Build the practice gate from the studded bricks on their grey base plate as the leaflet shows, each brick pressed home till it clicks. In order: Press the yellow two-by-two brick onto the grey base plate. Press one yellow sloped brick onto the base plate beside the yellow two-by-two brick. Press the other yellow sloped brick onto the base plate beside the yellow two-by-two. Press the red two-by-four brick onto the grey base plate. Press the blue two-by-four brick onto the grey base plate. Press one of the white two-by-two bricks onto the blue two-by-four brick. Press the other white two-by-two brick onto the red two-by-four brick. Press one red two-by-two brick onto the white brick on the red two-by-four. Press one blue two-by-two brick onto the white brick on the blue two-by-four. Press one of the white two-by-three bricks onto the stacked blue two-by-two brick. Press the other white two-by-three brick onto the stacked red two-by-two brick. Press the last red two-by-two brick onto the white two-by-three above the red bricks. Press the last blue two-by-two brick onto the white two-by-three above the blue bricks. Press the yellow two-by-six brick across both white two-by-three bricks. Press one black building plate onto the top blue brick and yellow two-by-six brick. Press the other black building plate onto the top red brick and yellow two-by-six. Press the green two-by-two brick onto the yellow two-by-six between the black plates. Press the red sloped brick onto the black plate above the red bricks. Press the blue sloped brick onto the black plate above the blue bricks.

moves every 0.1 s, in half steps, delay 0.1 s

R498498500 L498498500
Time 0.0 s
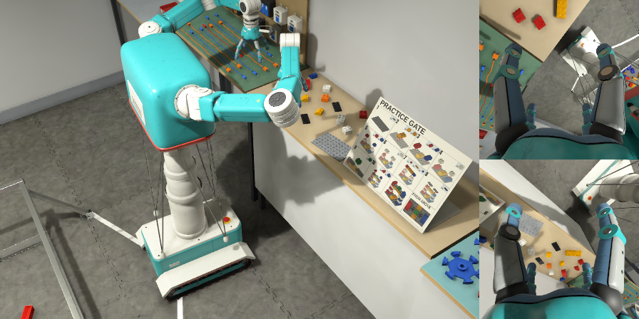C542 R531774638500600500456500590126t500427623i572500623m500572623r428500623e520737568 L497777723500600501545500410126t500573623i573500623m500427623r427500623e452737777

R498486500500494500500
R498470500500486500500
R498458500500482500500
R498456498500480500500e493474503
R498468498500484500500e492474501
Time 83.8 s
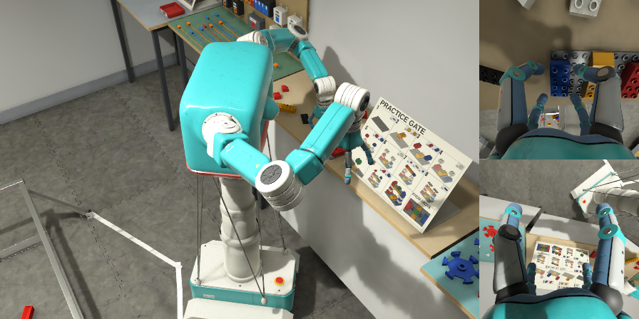C542 R560742509499600500501500600126t500427623i572500623m500572623r428500623e513714461 L568832661502600502595499470061t500537623i537500623m500463623r463500623e541764725

L514476591500446500500
L517490605497442501500
L519496611497440501500
L521498612500440500500
L521498612500438500500
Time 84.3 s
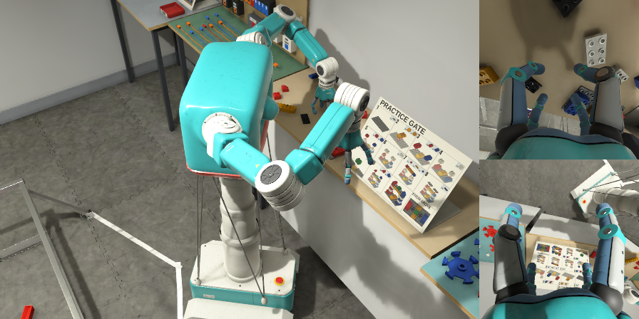C542 R560742509499600500501500600126t500427623i572500623m500572623r428500623e513714461 L573828688501600502598499522062t500538623i537500624m500462623r462500623e529748736

L519498611498440499500
L519498611498440499500
L521498612500440500500
L519498611500440500500
L518500608498440499500
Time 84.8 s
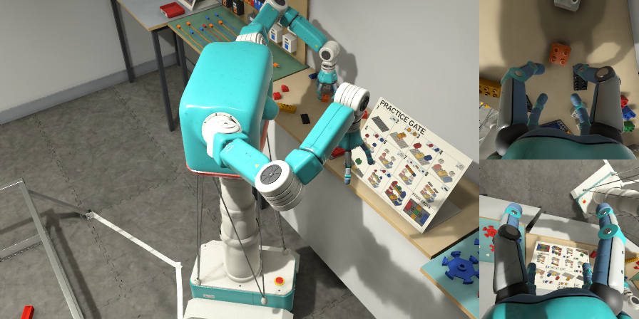C542 R560742509499600500501500600126t500427623i572500623m500572623r428500623e513714460 L578828718500600501570499572062t500538623i537500624m500462623r462500623e521737740

L518502601498444499500
L515508590500450500500
L510514566500462500500
L506518541500474500500
L501512519500486500500
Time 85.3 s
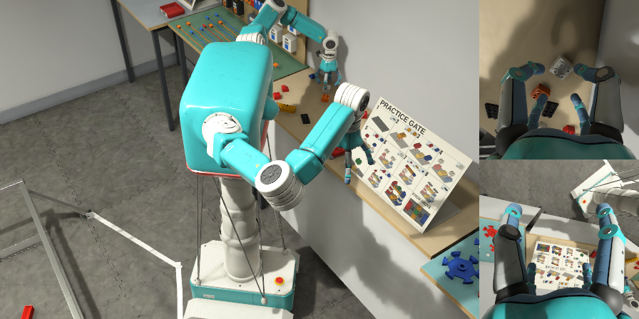C542 R560742509499600500501500600126t500427623i572500623m500572623r428500623e513714460 L582830741500600500531500595062t500538623i537500624m500462623r462500623e520739740

hold
hold
L500498500
hold
L498500499t500495500i495500500m500505500r504500500
L496510502i494500500r505500500
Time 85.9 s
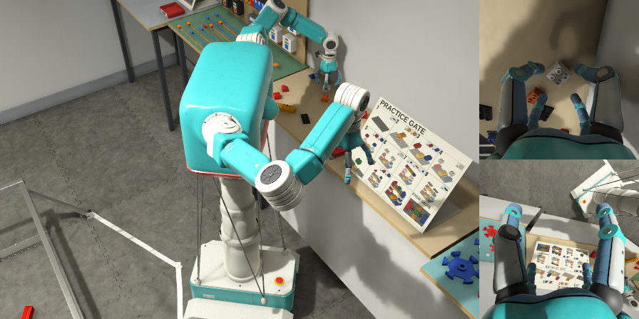C542 R560742509499600500501500600126t500427623i572500623m500572623r428500623e513714460 L583832743500600500527500596061t500538623i537500624m500463623r462500623e521740740

L495522504t500495500i494500500m500505500r505500500
L497528505500498500500t500494500i495500500m500505500r505500500
L498526503t500499500i498500500m500502500r501500500
L500514500t500493498i490500497m500510497r510500497
L498502499t500498500i499500500m500503500r503500500
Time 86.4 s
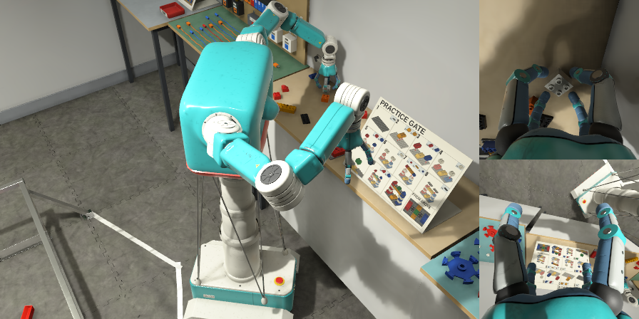C542 R560742509499600500501500600126t500427623i572500623m500572623r428500623e513714460 L582838743500600500526500596048t500530623i530500624m500469623r469500623e521745740

Lt500495499i493500498m500506499r506500499
Lt500501501i503500501m500498501r499500501
Lt500497501i497500501m500502501r502500501
Lt500496501i497500501m500503501r503500501
Lt500495500i495500500m500504500r504500500
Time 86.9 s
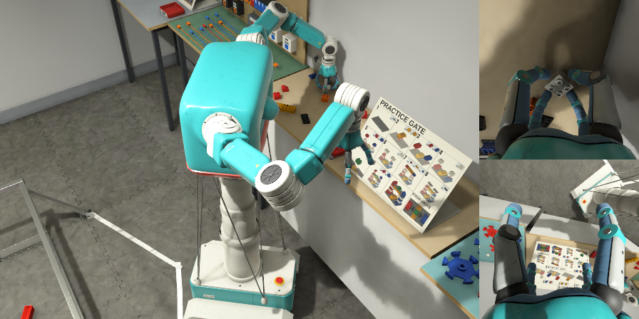C542 R560742509499600500501500600126t500427623i572500623m500572623r428500623e513714460 L582838743500600500526500596038t500526623i525500623m500474623r474500623e521745740

Lt500494500i494500500m500505500r505500500
Lt500494500i494500500m500505500r505500500
Lt500494500i494500500m500505500r505500500
Lt500495497i493500497m500507497r507500497
Lt500486492i480500489m500520489r520500490
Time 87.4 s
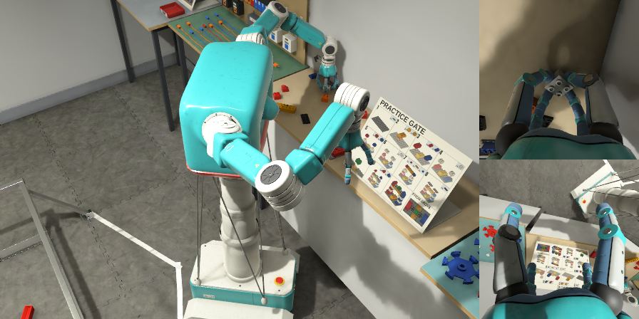C542 R560742509499600500501500600126t500427623i572500623m500572623r428500623e513714460 L582838743500600500526500596028t500520624i520500624m500478624r478500624e521745740

Lt500478486i469500479m500531480r531500480
Lt500476485i467500476m500533477r533500478
L500496500500502500500i468500477m500532478
L500482500500506500500r532500479
L499466497500512500500i468500478m500532479
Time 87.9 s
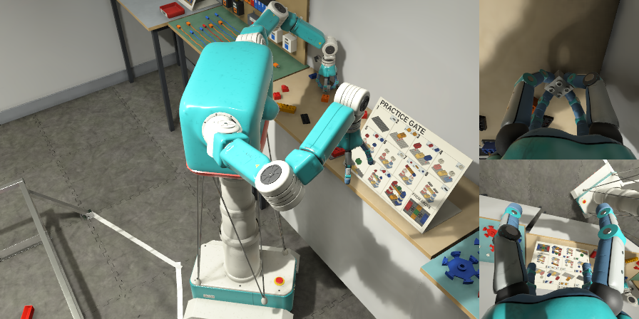C542 R560742509499600500501500600126t500427623i572500623m500572623r428500623e513714460 L582838743500600500528500596025t500518623i518500623m500480622r480500622e521745740

L496456484500526500500
L492454465500542500500
L488462445500554500500
L486472429500560500500
L485482422500564500500
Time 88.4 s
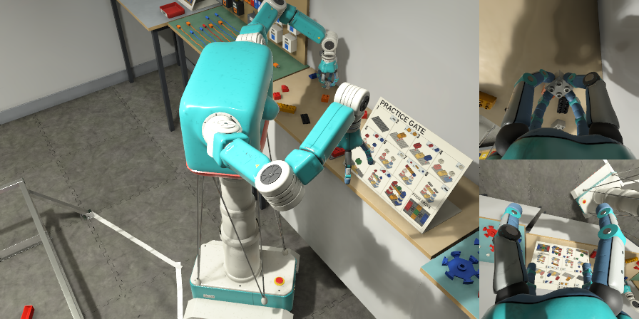C542 R560742509499600500501500600126t500427623i572500623m500572623r428500623e513714461 L580828734500600500560500580025t500518623i518500623m500480622r480500622e520736740

L486490420500564500500
L486492418498564499500
L484492416498564499500
L486492418500564500500
L485494419499564502500
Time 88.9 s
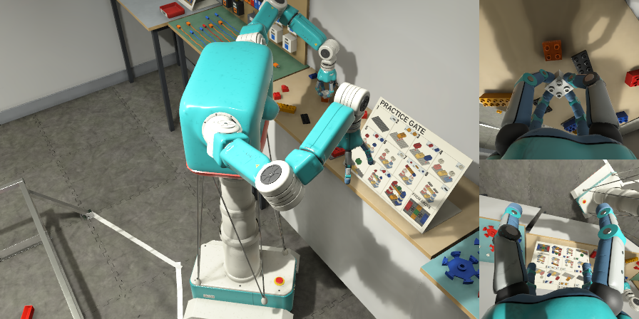C542 R560742509499600500501500600126t500427623i572500623m500572623r428500623e513714461 L576825712500600500595500531025t500518623i518500623m500480622r480500622e520735740

L486494418499564502500
L485492419498564499500
L483492418498564499500e528524488
L484492416500562500500
L486492418500562500500
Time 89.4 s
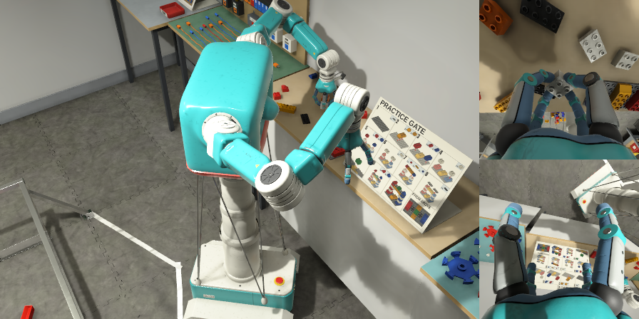C542 R560742509499600500501500600126t500427623i572500623m500572623r428500623e513714460 L573824689500600500596500471025t500518623i518500623m500480622r480500622e526742738

L485494419500564500500
L485494419498564499500
L484498421498562499500
L486506429500558500500
L489516440500550500500
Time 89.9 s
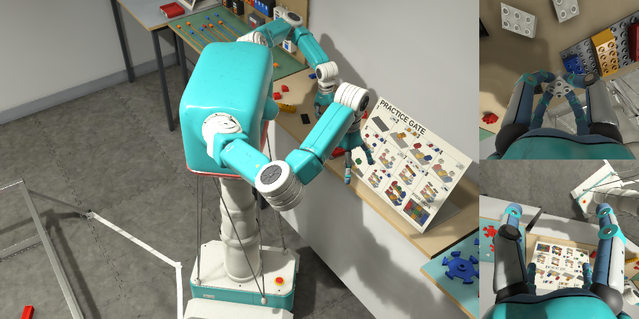C542 R560742509499600500501500600126t500427623i572500623m500572623r428500623e513714461 L569824667500600500563500422025t500518623i518500623m500480622r480500622e536753732

L492522463500536500500
L496524484500524500500
L497516494
hold
L499498502500500500500
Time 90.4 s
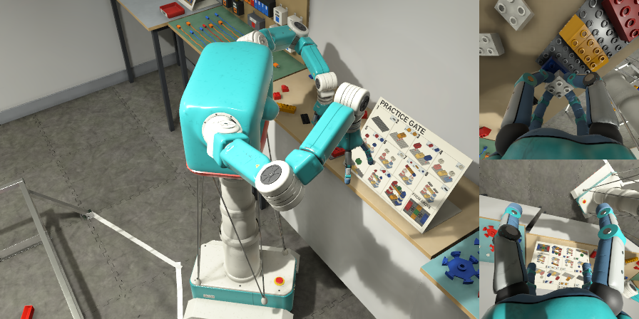C542 R560742509499600500501500600126t500427623i572500623m500572623r428500623e513714461 L568829660500600500541500409025t500518623i518500623m500480622r480500622e542761726

L499498502
hold
L503504499
L505508499500498500500
L501506498
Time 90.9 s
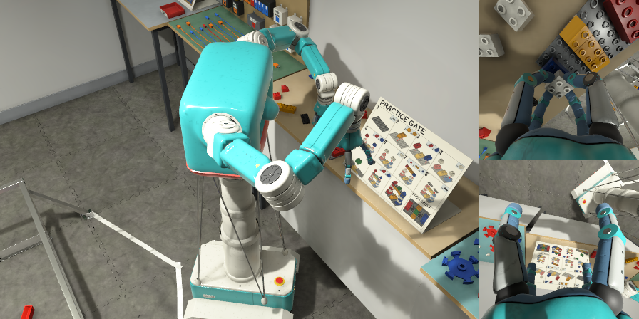C542 R560742509499600500501500600126t500427623i572500623m500572623r428500623e513714461 L568830660500600500542500409025t500518623i518500623m500480622r480500622e542761726

L497504501
L495502501
L495504501
L497508501
L500512500
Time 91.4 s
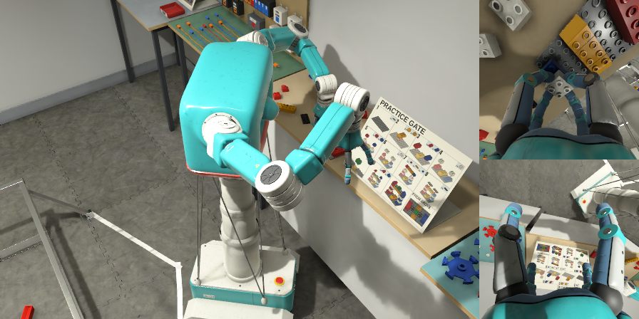C542 R560742509499600500501500600126t500427623i572500623m500572623r428500623e513714461 L568832660500600500542500409025t500518622i518500623m500480622r480500622e542762725

L499516502
L499516502
hold
L499514502
hold
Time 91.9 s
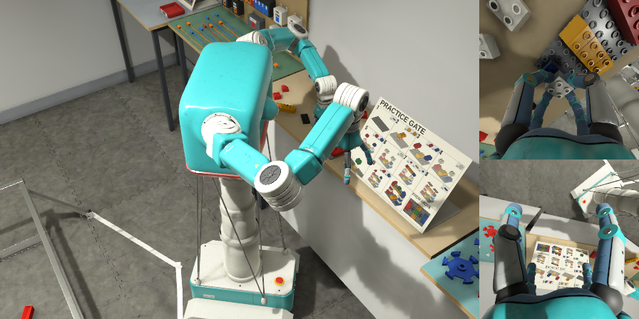C542 R559742509499600500501500600126t500427623i572500623m500572623r428500623e513714461 L568833660500600500542500409025t500518622i518500622m500480622r480500622e541763725

hold
L499506502t500488494i482500491m500518492r518500492
L499500502500500500500t500501500i499500500m500501500r501500500
L499500502t500501500i501500500m500499500r499500500
L497498501t500502500i502500500m500498500r498500500
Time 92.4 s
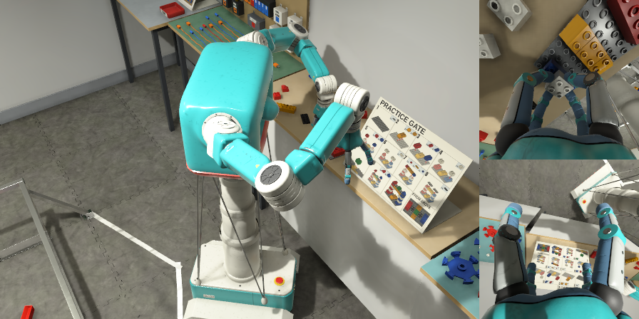C542 R560742509499600500501500600126t500427623i572500623m500572623r428500623e513714461 L568832660500600500542500409028t500520623i519500623m500479623r478500623e541763725

Lt500503500i503500500m500497500r497500500
L500496500t500507500i507500500m500494500r494500500
L500482500t500507500i508500500m500494500r494500500
L504464500500502500500i506500500m500496500r496500500
L527456504500504500500i503500500
